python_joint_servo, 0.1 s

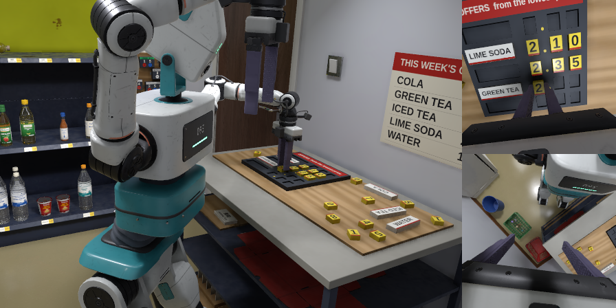R joints 164 23 -124 78 153 -110 46, 340 -153 424, 0 0 -100, 0 100 0, 128. L joints 68 106 -69 112 -85 88 54, 289 532 50, 0 1 -100, 74 -67 -1, 27. Torso joints 342. Base. Camera 536 -972 584, -28 91 -31, 95 31 5
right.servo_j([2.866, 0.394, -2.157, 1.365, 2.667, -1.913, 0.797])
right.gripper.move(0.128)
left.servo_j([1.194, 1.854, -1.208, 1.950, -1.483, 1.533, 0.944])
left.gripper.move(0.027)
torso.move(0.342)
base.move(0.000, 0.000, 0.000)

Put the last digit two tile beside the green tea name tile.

left.servo_j([1.184, 1.855, -1.223, 1.952, -1.490, 1.508, 0.946])
left.gripper.move(0.000)
